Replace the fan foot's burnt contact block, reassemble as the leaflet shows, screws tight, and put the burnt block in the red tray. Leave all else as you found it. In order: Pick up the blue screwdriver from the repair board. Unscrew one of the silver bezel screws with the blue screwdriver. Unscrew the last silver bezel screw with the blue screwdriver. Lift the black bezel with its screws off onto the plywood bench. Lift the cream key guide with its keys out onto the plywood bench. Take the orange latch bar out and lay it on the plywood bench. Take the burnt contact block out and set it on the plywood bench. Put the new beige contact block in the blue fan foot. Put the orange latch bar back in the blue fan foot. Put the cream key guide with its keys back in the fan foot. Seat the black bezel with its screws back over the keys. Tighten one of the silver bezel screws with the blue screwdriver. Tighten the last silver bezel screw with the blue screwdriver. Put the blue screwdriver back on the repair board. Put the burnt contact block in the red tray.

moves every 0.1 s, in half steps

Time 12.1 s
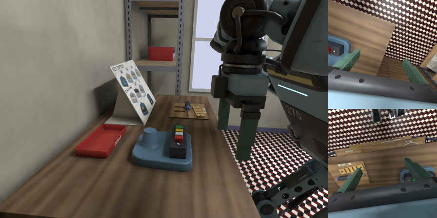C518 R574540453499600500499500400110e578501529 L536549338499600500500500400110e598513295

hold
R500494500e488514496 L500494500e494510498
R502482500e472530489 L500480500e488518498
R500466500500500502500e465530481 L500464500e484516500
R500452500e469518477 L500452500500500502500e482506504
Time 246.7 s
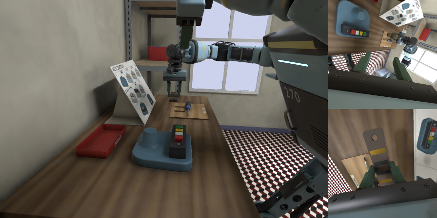C518 R517568497500600500400500509039e584514536 L515500379500566575500425566058e555507287

R508500516
R502500504
hold
hold
B500501504
B501505514
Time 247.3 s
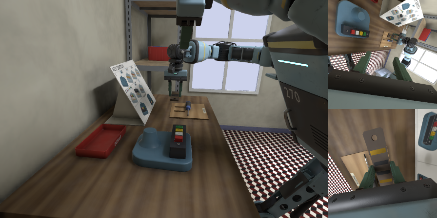C518 R517568498500600500400500509039e585514537 L515500378500566575500425566058e555507287

B503510529
B504515544
B505520556
B505523564
B505524569
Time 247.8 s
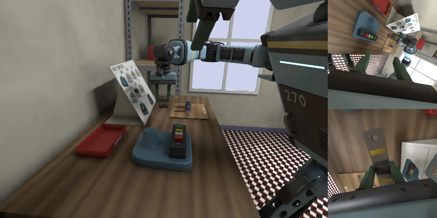C518 R500568467500600500400500492039e560514517 L518500349487566574489425565058e574507266

B505525572
B505524570
B505522564
B505519555
B504515544
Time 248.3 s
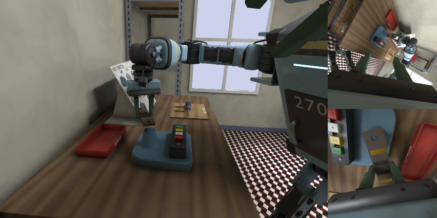C518 R485568418500600500405500467039e531514481 L532500308469566569473425560058e607507241

B502510531
B501505515
hold
hold
hold
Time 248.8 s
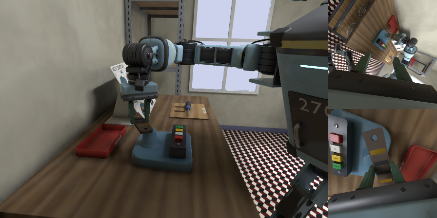C518 R484568407500600500408500462039e526514472 L537500300465566567470425559058e615507237

hold
hold
hold
hold
R482500500500506500500
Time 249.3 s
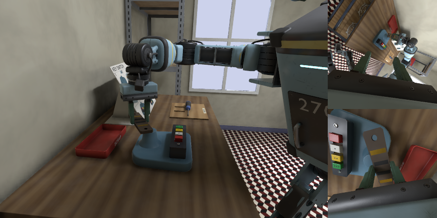C518 R484568407500600500408500462039e526514472 L537500299465566567470425559058e615507237

R462502499500514500500
R442504498500522500500
R428504500500528500500
R416504500500532502500
R410506498500534502500
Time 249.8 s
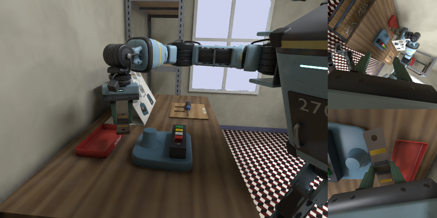C518 R467569407501600500402501483039e521515462 L537500299465566567470425559058e615507237

R410504498500534502500
R414506498500534502500e474494421
R422512498502530502500e480496415
R436516498502524502500e484504412
R462524499500514502500
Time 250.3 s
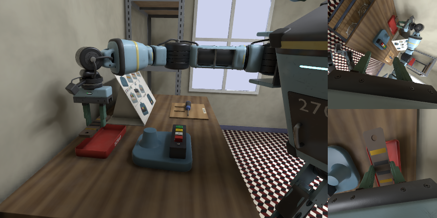C518 R446572406501600500401501511039e515516440 L537500299465566567470425559058e615507237

R484528500
R496522502
hold
hold
hold
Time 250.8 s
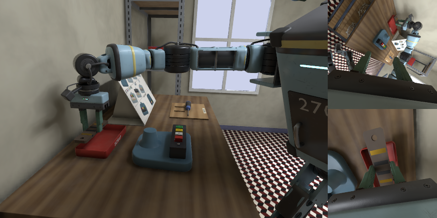C518 R444576406500600500401500513039e515518437 L537500299465566567470425559058e615507237

R504506518
R511514538
R516522558
R516528564
R513542550
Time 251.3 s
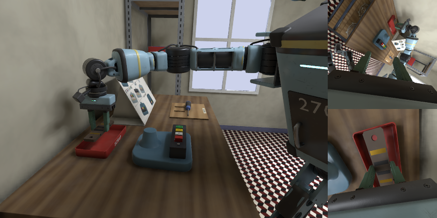C518 R447582418500600500401500513039e517519449 L537500299465566567470425559058e615507237

R507552528500498500500
R502550510
R500538504
R500520500
R500506500
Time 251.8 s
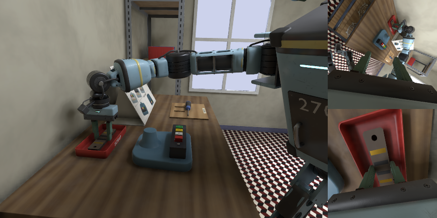C518 R448592421500600500401500512039e518524451 L537500299465566567470425559058e615507237

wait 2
R500502500
R500506500
R500510500
R500510500
R500510500
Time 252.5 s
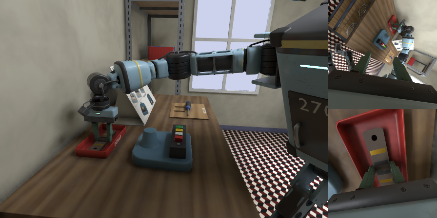C518 R448594421500600500401500512039e518525451 L537500299465566567470425559058e615507237

R500508500
R500500500
hold
hold
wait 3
R500500500500500500510
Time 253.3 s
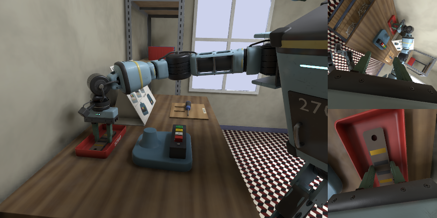C518 R448594421500600500401500512039e518526451 L537500299465566567470425559058e615507237

R500500500500500500509
hold
R500490500
R500476500
R500458500
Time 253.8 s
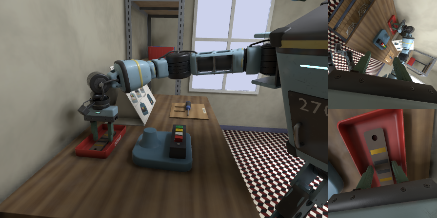C518 R448592421500600500401500512048e518524451 L537500299465566567470425559058e615507237

R500446500
R500436500
R500430500
R500432500
R500442500
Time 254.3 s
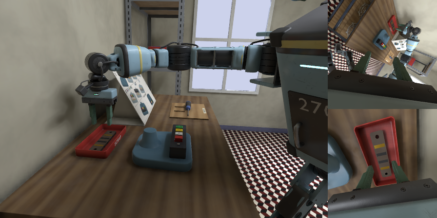C518 R448575421500600500401500512048e518517453 L537500299465566567470425559058e615507237

R500454500
R500464500
R500478500
hold
hold
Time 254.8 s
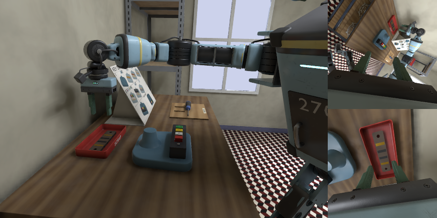C518 R448567421500600500401500512048e518513453 L537500299465566567470425559058e615507237

R500500500
hold
hold
hold
hold
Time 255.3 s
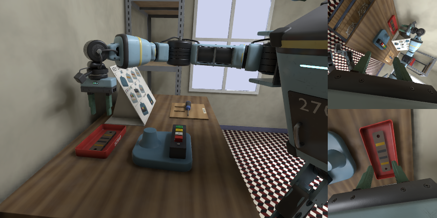C518 R448567421500600500401500512048e518513453 L537500299465566567470425559058e615507237

hold
hold
hold
hold
hold
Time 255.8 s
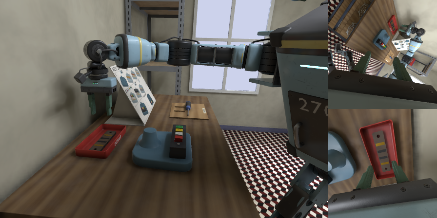C518 R448567421500600500401500512048e518513453 L537500299465566567470425559058e615507237

done
